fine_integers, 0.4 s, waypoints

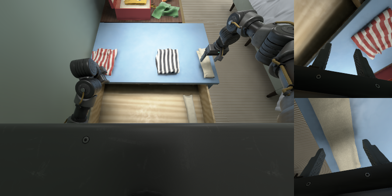R 665 -410 862, 13 1 -99, -1 100 1, 82. L 495 240 912, 41 -4 -91, 79 50 34, 50. Base. Head 0 66. Camera 110 -1 1488, 41 0 -91, 0 -100 0
66483,-40985,86206,-93,30120,92,8238,49537,23961,91237,13741,23747,2514,4990,0,0,0,-15,11529

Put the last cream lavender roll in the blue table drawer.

67671,-41581,86073,-39,30784,-26,8238,49574,23983,91209,13738,23744,2499,4990,27,-1,4,-23,11528
